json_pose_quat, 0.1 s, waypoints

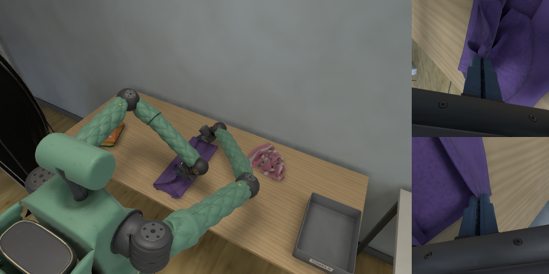R 948 84 45, 0 71 -70, 0 70 71, 3. L 609 23 81, 1 71 -70, 6 -70 -71, 2. Base. Camera -180 -585 1332, 63 34 -70, 49 -87 1
{"right": {"position": [0.948, 0.084, 0.045], "rotation": [0.002, 0.001, 0.922, 0.387], "gripper": 0.003}, "left": {"position": [0.609, 0.023, 0.081], "rotation": [0.385, -0.922, -0.028, -0.015], "gripper": 0.002}, "base": [0.000, 0.000, 0.000]}

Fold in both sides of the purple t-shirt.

{"right": {"position": [0.948, 0.073, 0.034], "rotation": [0.004, -0.001, 0.903, 0.430], "gripper": 0.000}, "left": {"position": [0.609, -0.004, 0.055], "rotation": [0.424, -0.905, -0.028, -0.018], "gripper": 0.004}, "base": [0.000, 0.000, -0.001]}
